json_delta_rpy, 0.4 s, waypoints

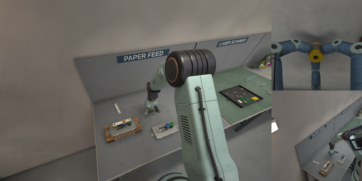R 487 -51 906, 1 0 -100, 34 94 1, 21, tips 0 -19 131, 14 10 131, -17 7 131. Base. Camera 50 187 1571, 71 -20 -67, -27 -96 0

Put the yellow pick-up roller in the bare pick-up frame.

{"arm": {"position": {"x": -77.3, "y": -6.1, "z": 43.0}, "rotation": {"roll": 0.2, "pitch": 0.5, "yaw": -10.1}, "grip": 0.05, "thumb": {"thumb_x": 0.0, "thumb_y": 12.0, "thumb_z": -7.9}, "index": {"index_x": -15.8, "index_y": -12.1, "index_z": -12.9}, "middle": {"middle_x": 20.2, "middle_y": -6.8, "middle_z": -14.0}}, "base": {"forward": -0.1, "left": -0.1, "turn_left": 0.0}}
